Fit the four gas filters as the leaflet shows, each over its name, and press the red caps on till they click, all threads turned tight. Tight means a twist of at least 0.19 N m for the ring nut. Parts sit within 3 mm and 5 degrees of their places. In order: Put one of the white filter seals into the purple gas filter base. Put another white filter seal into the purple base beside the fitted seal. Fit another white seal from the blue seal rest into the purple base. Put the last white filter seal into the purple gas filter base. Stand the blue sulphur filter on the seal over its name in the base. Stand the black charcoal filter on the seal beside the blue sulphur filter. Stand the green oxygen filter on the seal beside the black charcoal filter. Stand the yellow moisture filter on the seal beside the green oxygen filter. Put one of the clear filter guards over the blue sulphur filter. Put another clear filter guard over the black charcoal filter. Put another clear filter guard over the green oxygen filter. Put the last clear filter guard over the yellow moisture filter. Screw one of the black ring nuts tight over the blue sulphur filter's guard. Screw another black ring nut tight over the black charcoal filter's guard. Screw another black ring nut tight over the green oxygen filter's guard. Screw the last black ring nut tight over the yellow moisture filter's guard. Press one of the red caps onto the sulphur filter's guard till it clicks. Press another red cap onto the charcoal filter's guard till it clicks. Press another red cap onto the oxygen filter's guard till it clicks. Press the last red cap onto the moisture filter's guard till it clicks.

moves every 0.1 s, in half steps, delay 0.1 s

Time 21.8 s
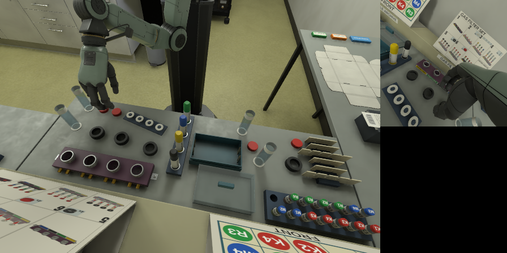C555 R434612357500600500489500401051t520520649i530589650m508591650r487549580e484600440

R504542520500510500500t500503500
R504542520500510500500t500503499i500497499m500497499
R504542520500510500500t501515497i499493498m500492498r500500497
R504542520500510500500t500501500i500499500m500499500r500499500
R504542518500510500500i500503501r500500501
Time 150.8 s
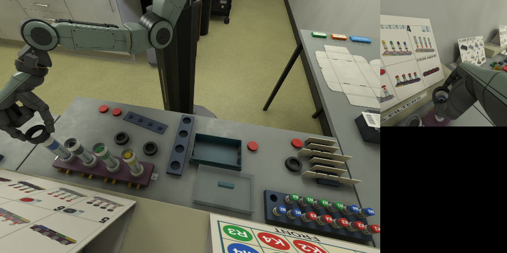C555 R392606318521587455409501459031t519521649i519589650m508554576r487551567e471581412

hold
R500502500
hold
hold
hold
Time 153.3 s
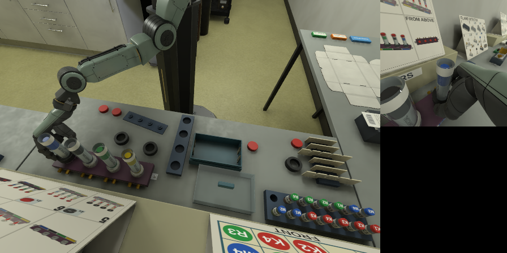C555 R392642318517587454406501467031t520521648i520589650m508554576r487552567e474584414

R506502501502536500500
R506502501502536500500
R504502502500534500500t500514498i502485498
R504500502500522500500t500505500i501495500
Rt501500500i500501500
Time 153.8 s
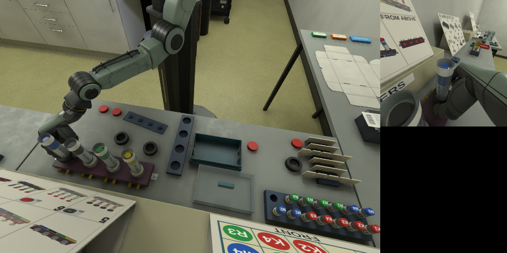C555 R393642318502587450400501498031t519521648i520589650m508554576r487552567e481587413

R500502500t501499500
R500502500500498500500t500499500i499500500
R498500504500482500500t500499500i500501500
R497500506500466500500t500497500i500502500
R495498507498460500500t500494500i500506500m500499504r500498504
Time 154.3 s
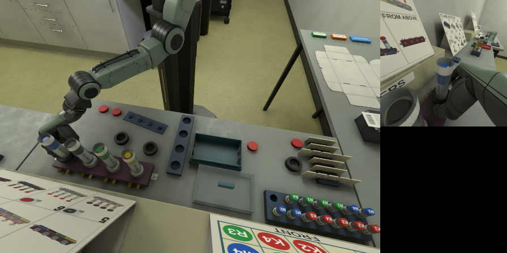C555 R393643319506587451400501490035t520519649i519592650m508554576r487552567e481587413

R493498509498460500500i500508500m500498508r500497507
R497496508498464502500m500498509r500497508
R511498505498478502500i500502500m500499508r500499507
R523498507498496500500m500500506r500500505
R523498524500508500500r500500504
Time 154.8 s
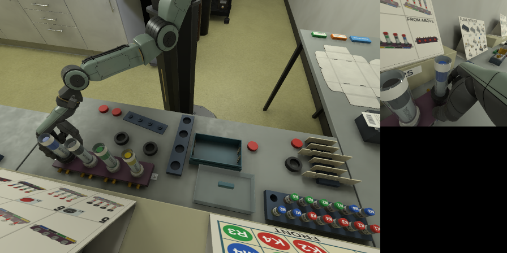C555 R394642321518587454407500462043t520514649i519600650m508552586r487549576e476586416

R524500535500518500500i500496500
R538502532500528498500i501492500m500500501
R552502518500532498500i501490500
R556502494500534500500i502489500
R555502472500536500500i503489500
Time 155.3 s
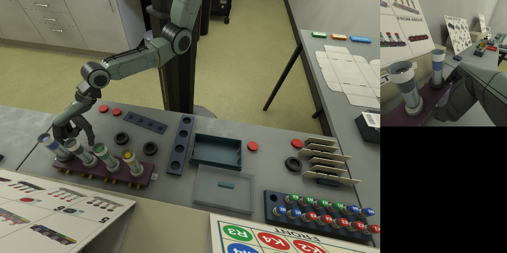C555 R402642328508587450401500485045t520513649i517603649m508552589r487548579e488594423

R547502472500526500500i503489500
R535502490i503491500
R504502520500492500500i501499500
R466500540500478498500i500505500
R445496545498470498500i499506500
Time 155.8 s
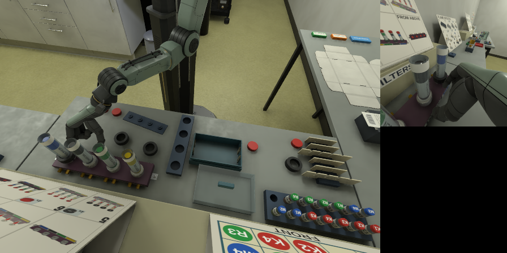C555 R409643327502587451400500496040t520513649i521593649m508552589r487548579e496597425

R432498524498466500500
R424502490500466500500
R435498461500470500500
R465498440500478502500
R495498442500486502500
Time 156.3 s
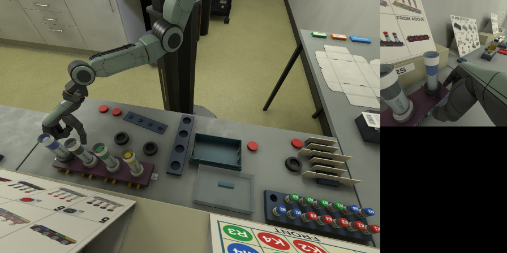C555 R392643326517586453406500467042t520514649i520598649m508552589r487548579e480590421

R518496468
R526498501
R523500530500510500500
R526502537500520500500i500496501
R544504529500528500500i501493501
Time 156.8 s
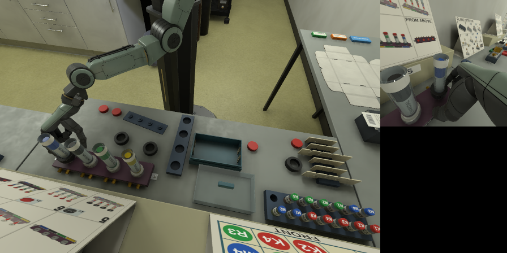C555 R396642324516587453405500468045t520514649i519604649m508552589r487548579e479589419

R556504512502534500500i501492501
R557502487502536500500i502490500
R553502470500534500500i502489500
R544502477498522498500i503488500
R534502494i503490500
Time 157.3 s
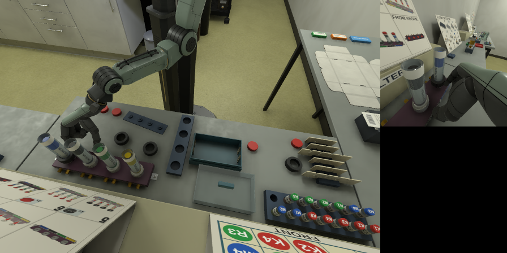C555 R408642326500587450400500500042t520513649i518598650m508552589r487548579e494596423

R501504522500488500500i501500500
R462500541500474500500i500505500
R440496543500468498500i499506500
R430498518500468498500
R424502485500468500500
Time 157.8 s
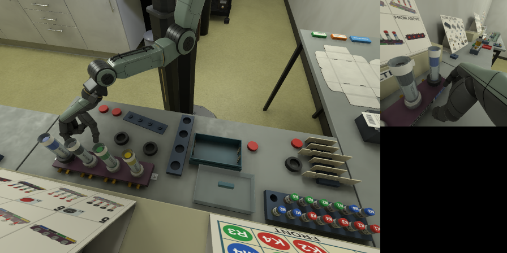C555 R402643332509587451402500483042t520513649i520598650m508552589r487548579e492596426

R441500456500472502500
R473498437500478502500
R502496445500486500500
R521496475500494500500
R527500507500502502500
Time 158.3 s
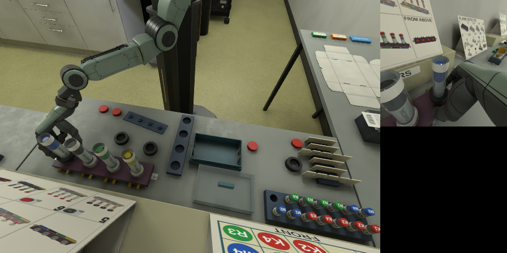C555 R393642321519587454407500462042t520514649i519598650m508552589r487548579e475586416

R522500532500512502500
R516502532500512500500
R510502517i501493501
Ri501492501
Ri501492501
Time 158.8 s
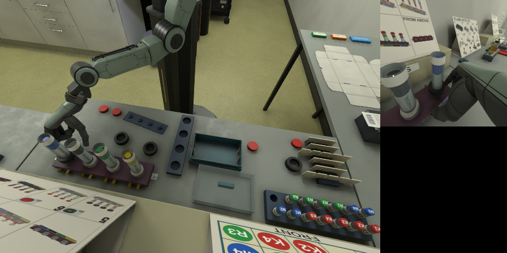C555 R396642326515587453405499468045t520513649i519603650m508552589r487548579e482590421

Ri502491500
R520502502500510498500i502491500
R543504509500524498500
R557504502500532500500i502490500
R558504481500534500500
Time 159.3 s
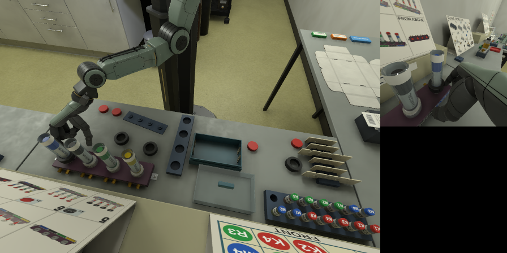C555 R400642328509587451402500481044t520513649i518601650m508552589r487548579e486593423

R555504470500534500500i503489500
R544502479500518500500
R525502503i502496500
R489502529500486498500i500504500
R457500543500472498500i499507500
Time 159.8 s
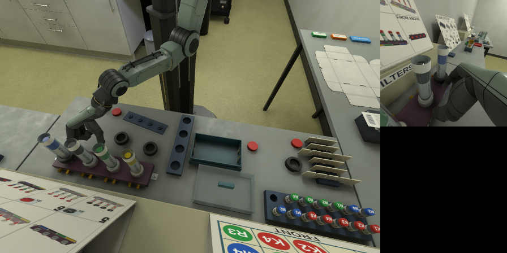C555 R410643326500587451400500499039t520513649i521591650m508552589r487548579e497597424

R440496539498468500500i499507500
R431500510500468500500i499504500
R425502478500468500500
R446498452500472500500
R479498436500480500500
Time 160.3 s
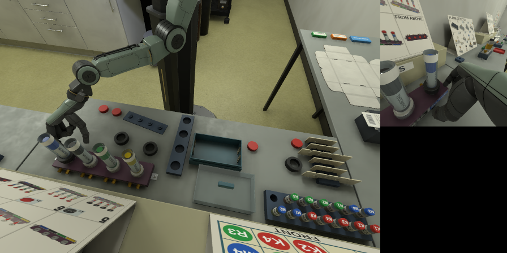C555 R393643329515587452405500470042t520513649i520598650m508552589r487548579e483592423

R506498451500488502500
R524498479
R528500513500504500500
R522500536500514500500
R532502537500524500500
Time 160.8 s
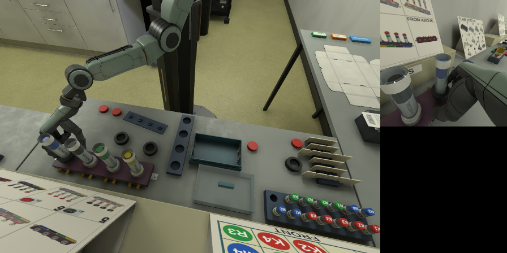C555 R395643323517587453406500465045t520513649i519604650m508552589r487548579e478588418

R549502523500532500500i501492500
R557502502500534500500i501491500
R556502480500536500500i502491500
R551502472500532500500i503490500
R542502483500514500500i503489500
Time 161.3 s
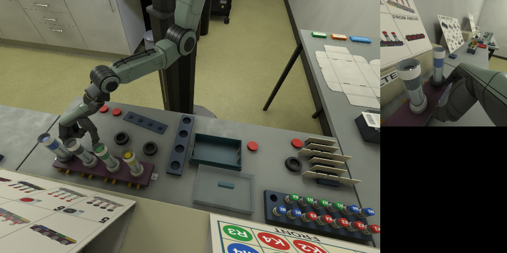C555 R406643327501587450400499497044t520513649i518602649m508552589r487548579e493595423

R521502506500498498500i503493501
R483502530500482498500i500502500
R453500544500472498500i499505500
R436496536498468500500
R428500504498466500500
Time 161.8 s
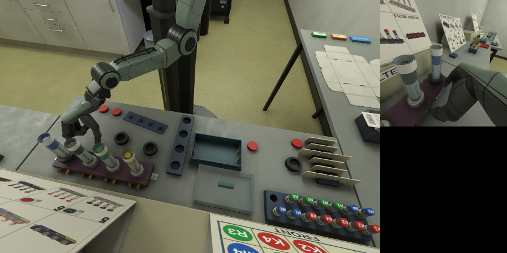C555 R404643331507587451401500486042t520513649i520597650m508552589r487548579e494596426

R429500474500468500500i500501500
R454498447500474500500
R485498435500482502500
R511498456500490502500
R527498487
